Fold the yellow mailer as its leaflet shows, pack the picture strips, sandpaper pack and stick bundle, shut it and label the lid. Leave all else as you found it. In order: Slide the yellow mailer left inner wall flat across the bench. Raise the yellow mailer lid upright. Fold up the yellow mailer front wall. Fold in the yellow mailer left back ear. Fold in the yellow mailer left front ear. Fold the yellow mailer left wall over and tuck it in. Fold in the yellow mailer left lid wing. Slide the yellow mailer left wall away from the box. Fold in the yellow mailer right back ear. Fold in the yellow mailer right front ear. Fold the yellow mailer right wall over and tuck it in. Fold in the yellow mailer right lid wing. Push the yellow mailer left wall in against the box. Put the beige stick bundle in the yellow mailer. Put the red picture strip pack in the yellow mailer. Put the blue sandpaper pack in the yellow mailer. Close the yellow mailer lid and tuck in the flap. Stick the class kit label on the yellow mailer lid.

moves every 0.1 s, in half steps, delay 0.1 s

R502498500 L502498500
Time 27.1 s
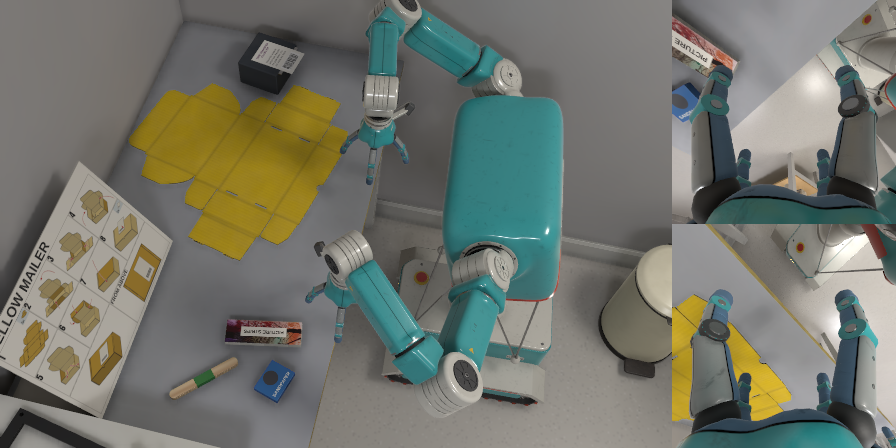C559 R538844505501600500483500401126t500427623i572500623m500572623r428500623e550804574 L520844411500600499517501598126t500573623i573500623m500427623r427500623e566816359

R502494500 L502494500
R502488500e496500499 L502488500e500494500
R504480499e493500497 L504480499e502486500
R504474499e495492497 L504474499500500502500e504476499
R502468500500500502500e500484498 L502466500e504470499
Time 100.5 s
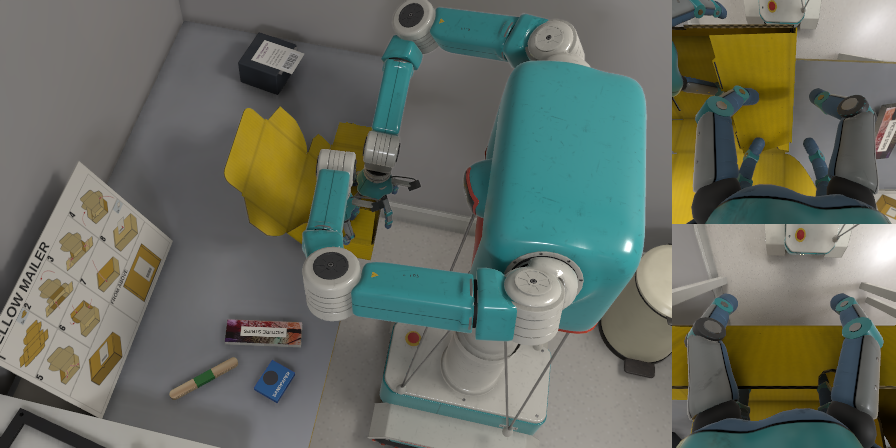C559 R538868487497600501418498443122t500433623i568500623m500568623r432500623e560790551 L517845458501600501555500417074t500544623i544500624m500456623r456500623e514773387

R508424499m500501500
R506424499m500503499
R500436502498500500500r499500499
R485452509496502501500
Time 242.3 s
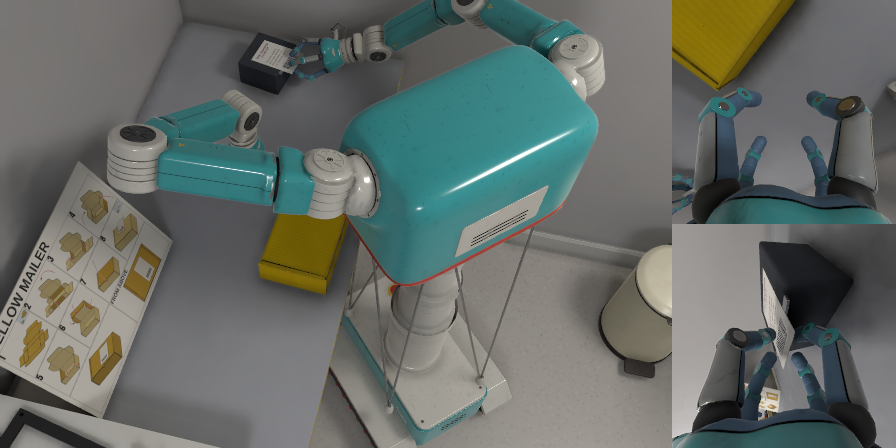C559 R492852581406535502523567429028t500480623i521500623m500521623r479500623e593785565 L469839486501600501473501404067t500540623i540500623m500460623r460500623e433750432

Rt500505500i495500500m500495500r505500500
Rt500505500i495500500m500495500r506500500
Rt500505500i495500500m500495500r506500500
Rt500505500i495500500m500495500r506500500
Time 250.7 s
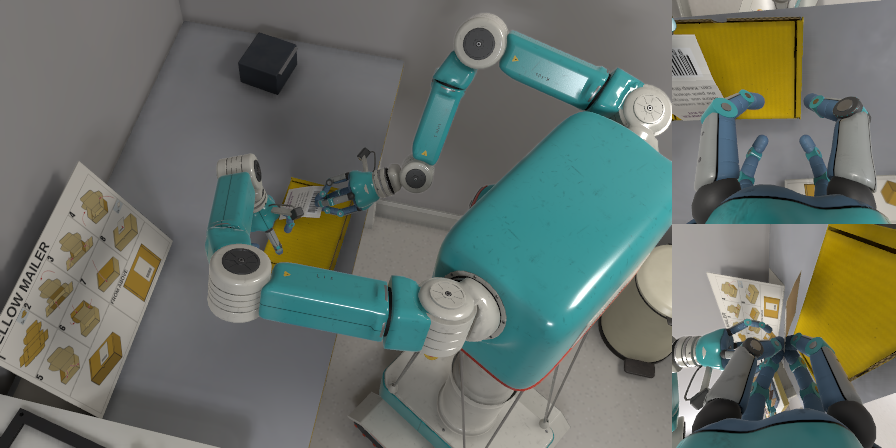C559 R509834464409541493535565432000t500494623i507500623m500507623r493500623e582753502 L484835444522597494545484412060t500537623i536500623m500463623r464500623e478757378

R507532497i490497494m499490494
R511530496i490497494m499490494
R513528495i490497494m499490494e495522497
R515528495i490497494m499490494
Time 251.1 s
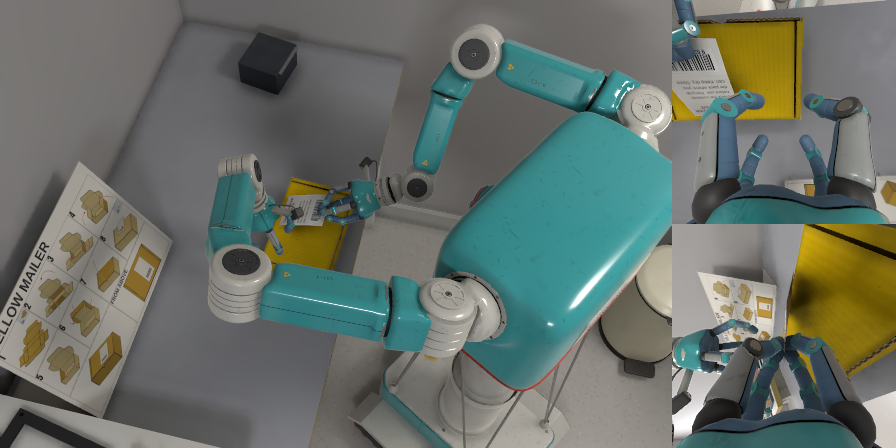C559 R511840464409541493535565432000t500494623i507500622m500507623r493500623e582758502 L484835444522597494545484412060t500537623i536500623m500463623r464500623e478757378

R513526493i490497494m499490494
R511524496i490497494m499490494
R507516497i490497494m499490495
R504506497i490497494m499490495
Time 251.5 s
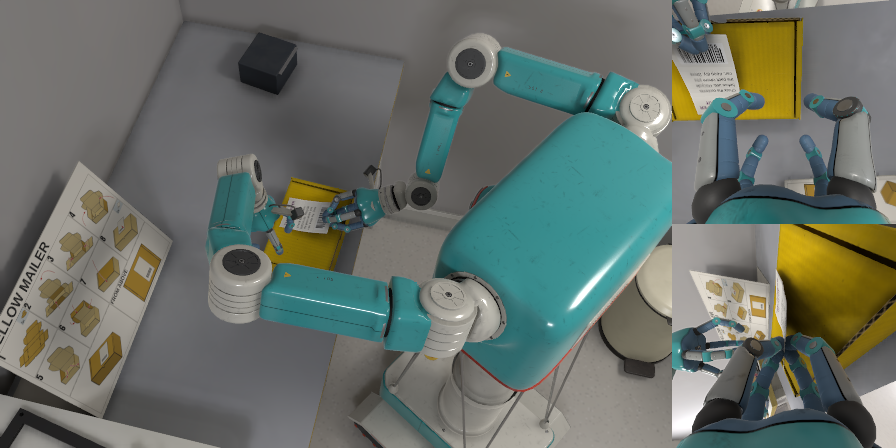C559 R513847463409541492535565432000t500494623i507500622m500507623r493500623e582763501 L484835444522597494545484412060t500537623i536500623m500463623r464500623e478757378

Ri490497495m499490495
Ri490497494m499490494
Ri490497494m499490494
Ri490497494m499490494 L505500505
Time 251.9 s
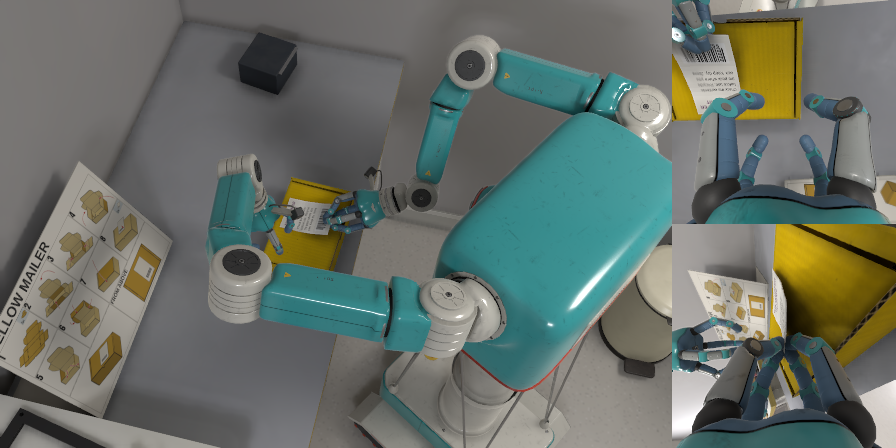C559 R513847463409541493535565432000t500494623i507500622m500507623r493500623e582764501 L484835444522597494545484412060t500537623i536500623m500463623r464500623e478757378

Ri490497494m499490494 L514502518500500498500
Ri490497494m499490494 L525508538499500496500
Ri490497494m499490494 L540516560497498494500
Ri490497495m499490495 L551520574497498493500
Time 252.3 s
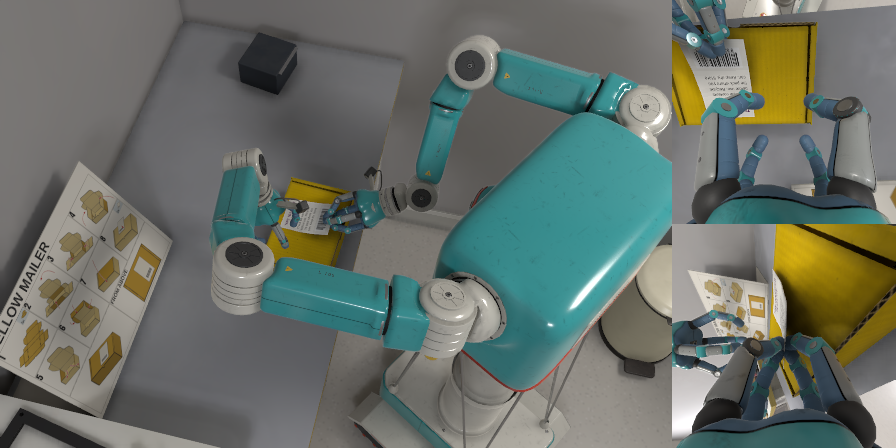C559 R513847463409541493535565432000t500494623i507500622m500507623r493500623e582764501 L488837450524597493545483412060t500537623i536500623m500463623r464500623e479758382

Ri490496495m499490495 L554520579499500492500e527524580
Ri490496495m499490495 L547516564499500494500
Ri490496494m499490494 L533510545499498496500
Ri490496494m499490494 L519512525
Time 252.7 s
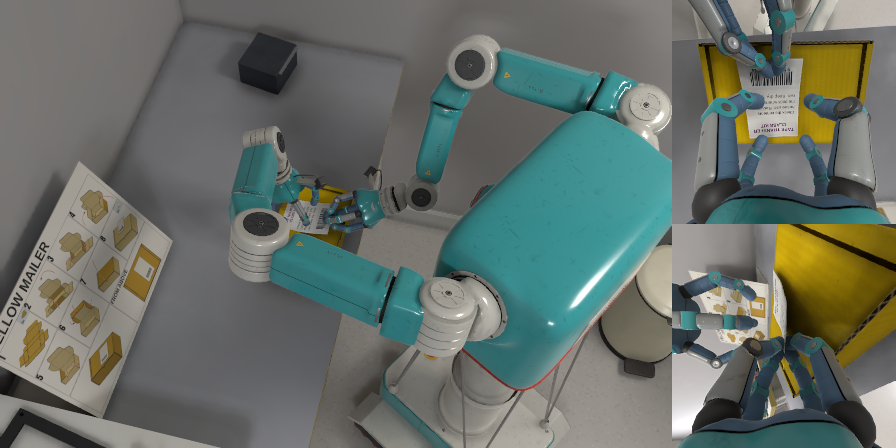C559 R513847463409541493535565432000t500494623i507500623m500507623r493500623e582764501 L498841465529595491544479413060t500537623i536500623m500463623r464500623e484764399

Ri490496494m499490494 L506518509
Ri490496494m499490494 L502524500
Ri490496494m499490494 L502524498
Ri490496494m499490495 L502522498
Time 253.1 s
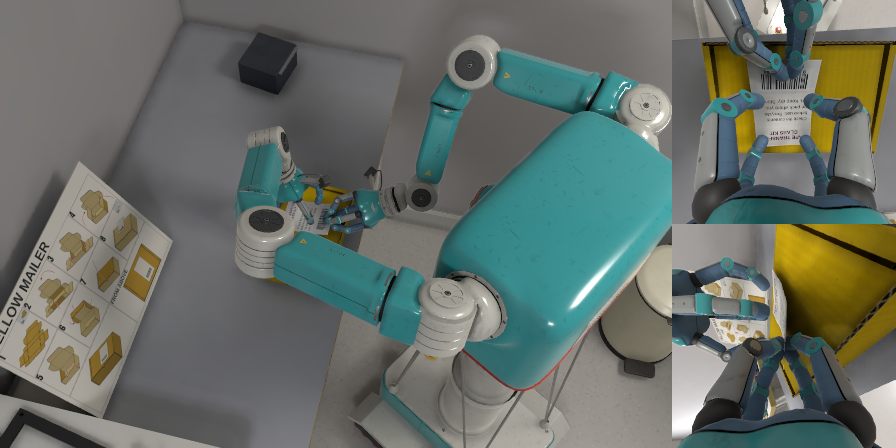C559 R513847463409541492535565432000t500494623i507500622m500507623r493500623e582764501 L500846467530595492545478413060t500537623i536500623m500463623r464500623e486768403

Ri490496494m499490495 L500518498
Ri490496494m499490494 L500512498
Ri489496494m498490495 L502510498
Rt500504498i494498497m499495497r507500496 L502512498m500498501r499500501
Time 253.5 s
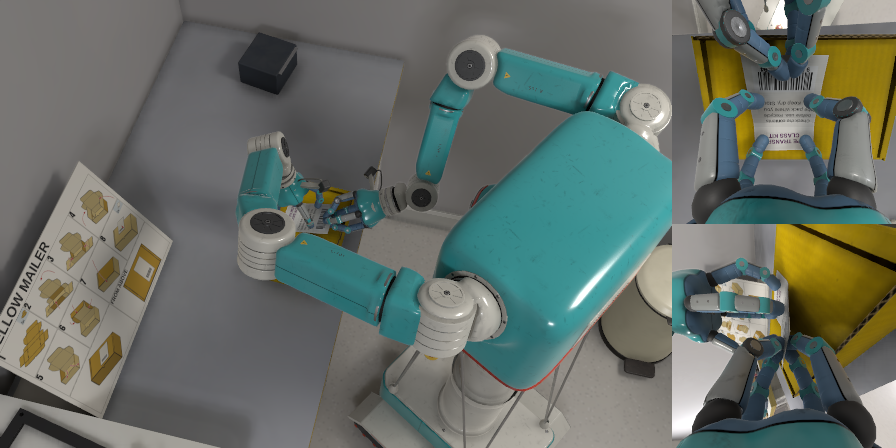C559 R513847463409541493535565432000t500494623i508500623m500507623r493500623e582764501 L500849467530595492545479413059t500537623i536500623m500465622r464500622e486770403

Rt500499500i499500500m500500501r501500500
Rt500498500i501500500m500502500r499500500 Lm500496502
Rt500497500i503500500m500503500r497500500 Lr498500502
R500498500t500497499i504500499m500504499r496500499 Lm500495502r497500502
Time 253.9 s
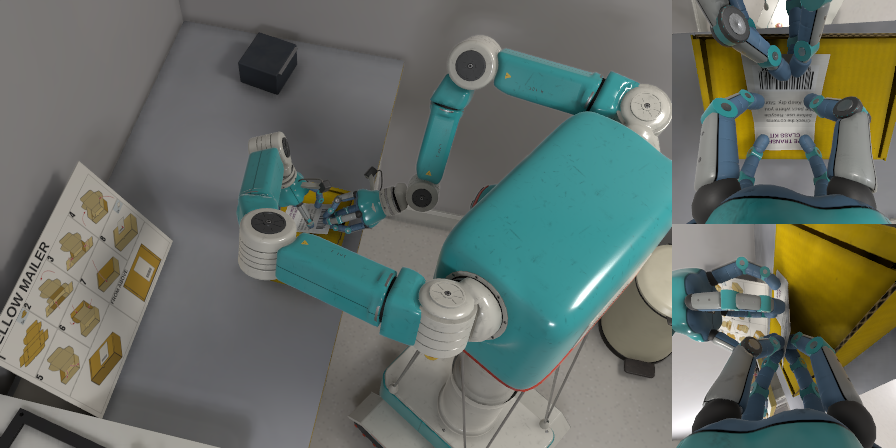C559 R514847463409541492535565432003t500492623i509500623m500509623r491500624e582764501 L499849468529595492545479413058t500537623i536500623m500466622r465500622e486771404

Rt500493500i509500500m500508500r491500499
Rt500492500i511500500m500508500 Lm500494502
R501498504500500500500i511500500 Lr496500501
Ri510500500 Lm500494502r495500502
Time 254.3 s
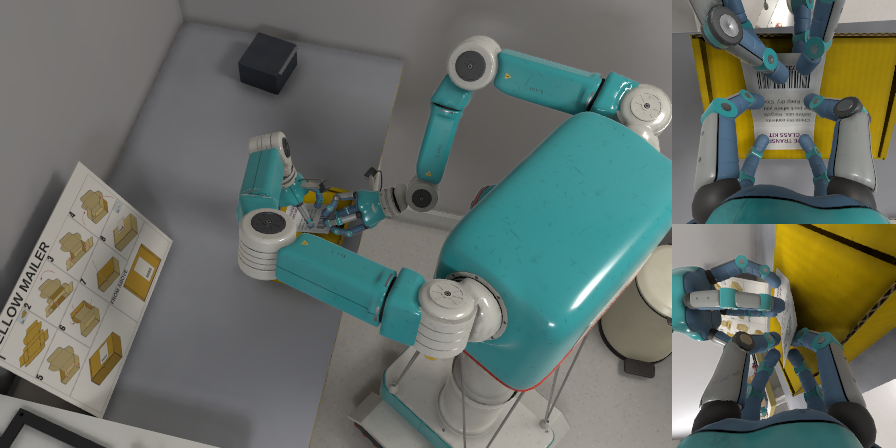C559 R514847462409541492535565432018t500484623i516500622m500516623r484500623e582764501 L499849468529595492545480413059t500537623i536500623m500465623r465500623e486770404

R500498502i508500501 Lm500494502r494500502
Ri507500501
R500496502i506500502 Lm500494502r492500502
R500494502 Lm500493502
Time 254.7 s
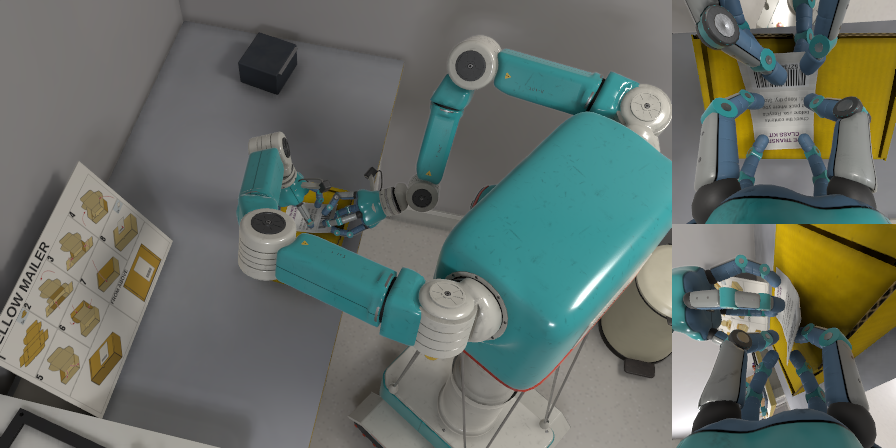C559 R514847462409541492535565432022t500483623i521500622m500518623r482500623e582764501 L499849468529595493545480413059t500537623i536500623m500464623r466500623e486770404

R498494502i504500502 Lr491500502
R499494504i502500502
R499492504 Lr490500501
R506494501i501500501 Lm500492502r489500501
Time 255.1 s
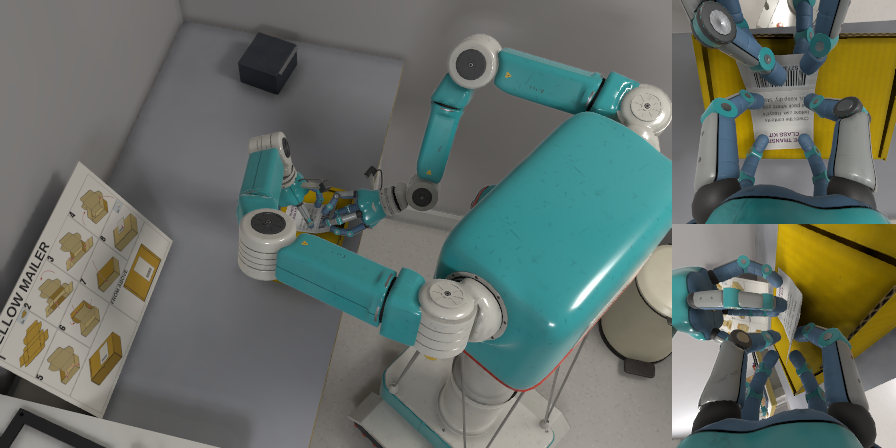C559 R514846462409541492535565432022t500483623i522500623m500518623r482500623e582764502 L499849468529595493545480413059t500537623i536500623m500464623r466500623e486770403

R518496497i501500501
R529498492i499500500 Lr488500501
R536498487i496500499 Lr488500502
R537496491i495500499e500498500 L501512496498502500500m500491502
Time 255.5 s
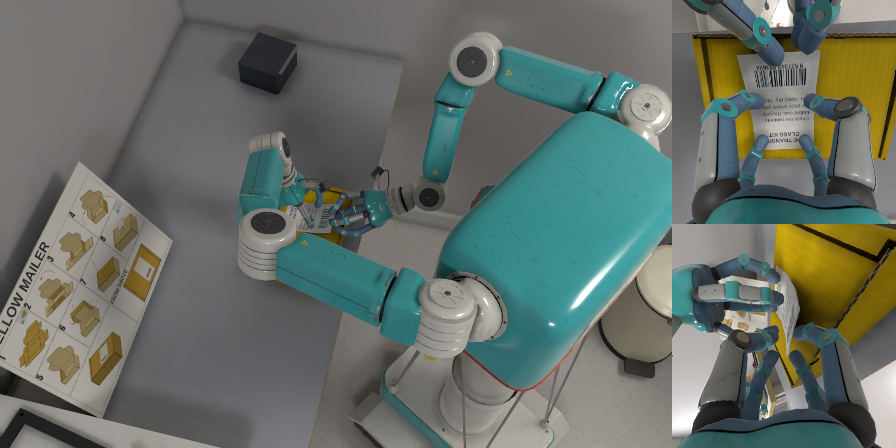C559 R518846462409541492535565432022t500483623i522500624m500518623r482500623e582763502 L499849468529595493545480413059t500537623i536500623m500464623r465500623e486770403

R533492502e503492506 L503512495499502506500r488500502
R532484518 L505514493503500516500r487500502
R536474540 L505516493506500523500m500490502
R541466557 L505518493507500527500
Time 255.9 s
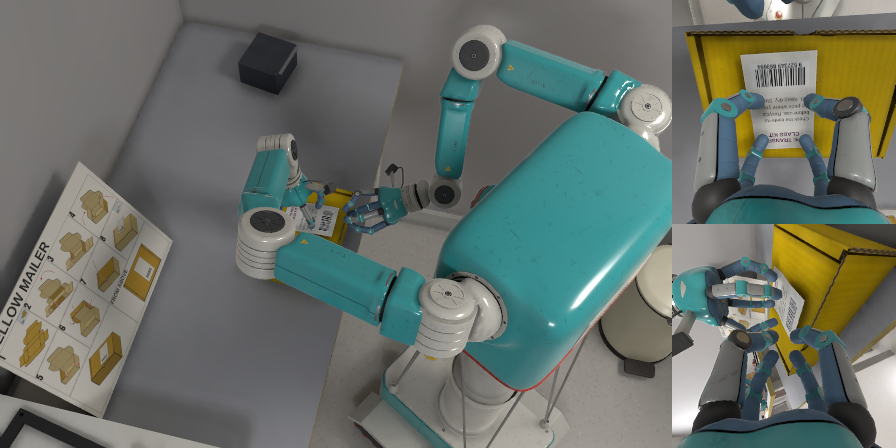C559 R527843465409541492535565432022t500483623i518500623m500518623r482500623e585759507 L500850468517598496547488413059t500537623i536500623m500464623r464500623e486767403

R543460567e552466570 L503518495507500527500e501478506
R540466560e558478569 L503516495504500524500r487500501
R528476542e551494556 L501514496503500518500
R514486522e536498538 L501512494502500510500r489500501
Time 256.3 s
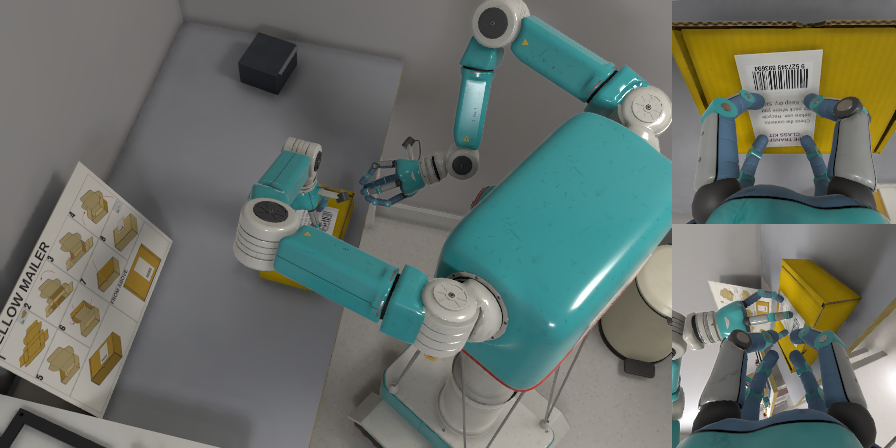C559 R535836477409541492535565432022t500483623i518500623m500518623r482500623e593754518 L501851468500600501548501412061t500537623i536500623m500463624r460500623e486763404

R506492509e517504517 L499512494m500491501r493500501
L497506496r495500501
L499494496t500497500i496500500m500503500r501500500
R498500498 L505486493t500494499i491500498m500512497r510500498
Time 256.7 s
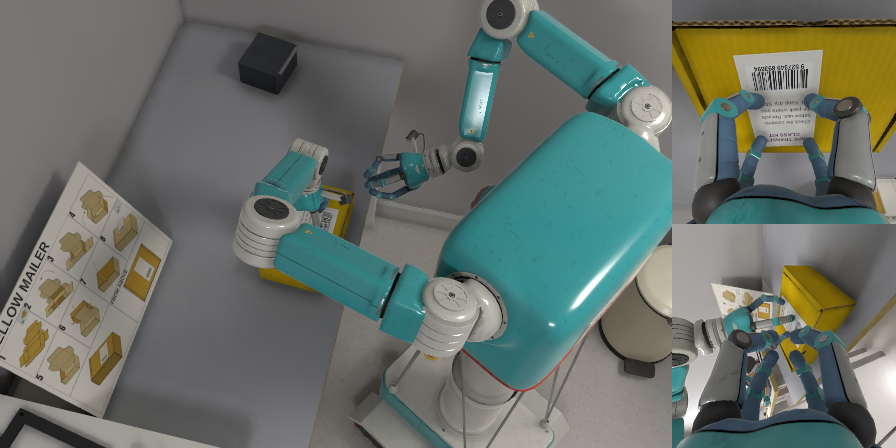C559 R536835479409541492535565432022t500483623i518500623m500518623r482500623e598754523 L501851467497600502548503412064t500537623i536500623m500460624r456500624e486761404

L519484492500500500500t500490498i485500496m500520495r518500496
L531488490t500503501i504500501m500499500r505500500
L533496490t500506501
L525504491i510500502
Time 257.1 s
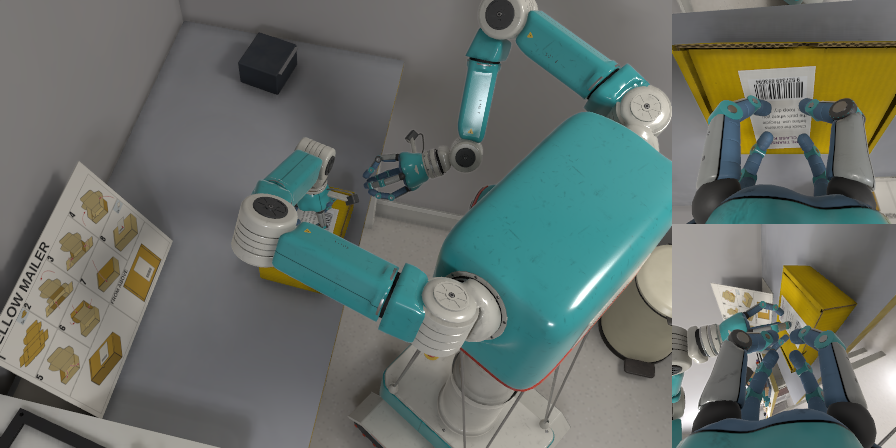C559 R536835479409541492535565432022t500483623i518500623m500518623r482500623e598754523 L505849466497600501548503412049t500533623i530500622m500470622r467500622e486760404

L515510495m500496500
L506514497r499500500
L502514498
L502510498
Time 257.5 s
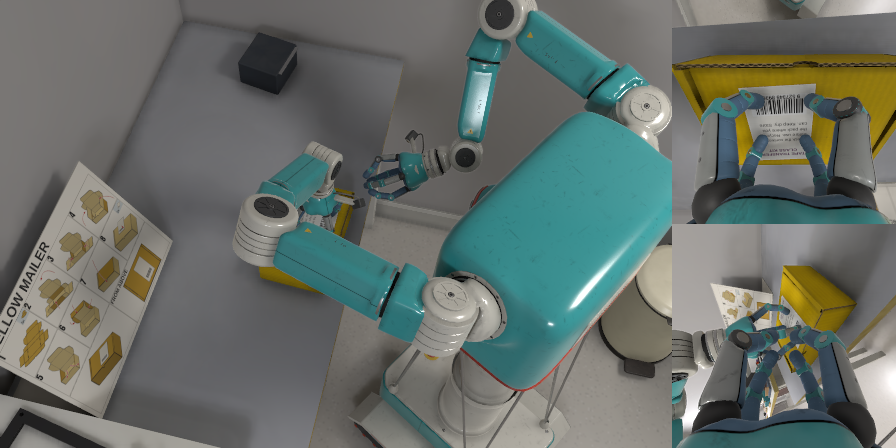C559 R536835479409541492535565432022t500483623i518500623m500518623r482500623e598754523 L508851465497600501548503412060t500537623i537500623m500463623r463500623e487761404

L500510498
L500510498
Li501500501
hold
Lm500499500
Lm500499500
R501498508t500491500i509500500m500509500r491500500 L500502498m500499501
R506496519t500483500i517500500m500517500r483500500 L500490498
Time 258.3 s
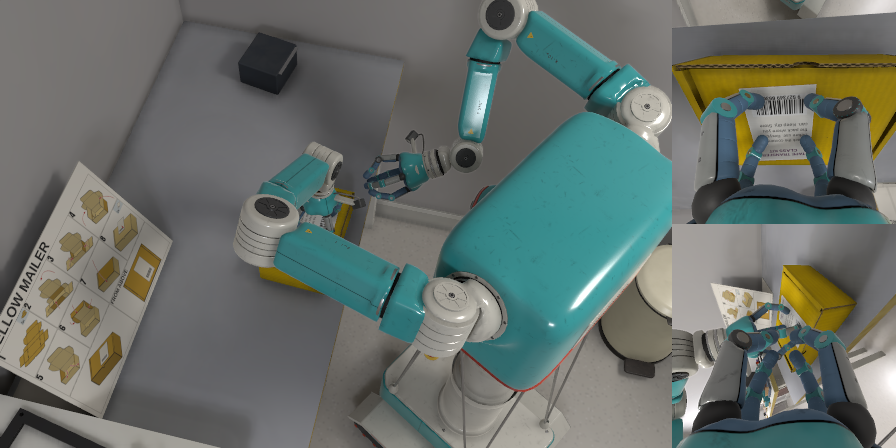C559 R536835479409541492535565432022t500482623i518500623m500518623r482500623e598754523 L508852465497600502548503412060t500537623i536500623m500463623r463500623e487761405

R511496537t500480500i520500500m500520500r480500500e542504537 L501474494i502500501
R519494556i515500500m500515500e565506553 L502460489i501500500
R521494559e563508545 L503458475t500508500i508500500m500492500r491500500
R517496546e551506533 L502464455t500513500i512500500m500487500r487500500
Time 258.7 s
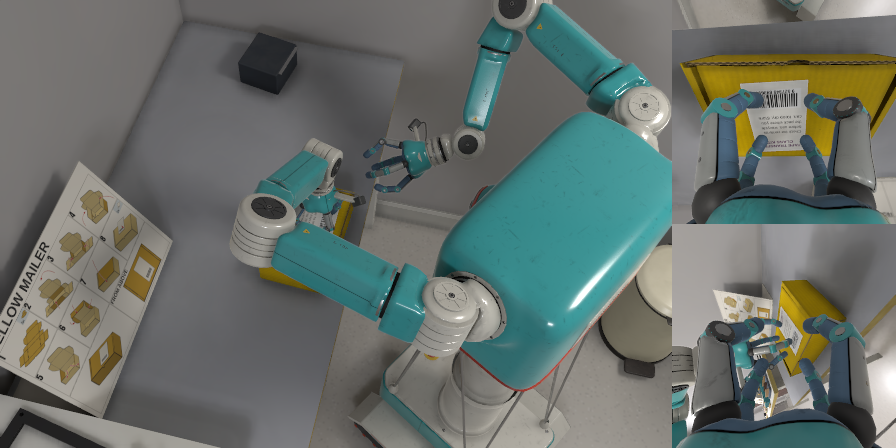C559 R538835488409541492535565432062t500462623i537500623m500537623r463500623e606755530 L508846463497600501548503412062t500537623i538500624m500462624r463500623e486758403

R509498525t500499500e532506520 L502466433
Re514508508 L503462416
L503460406e484458424
L502460404
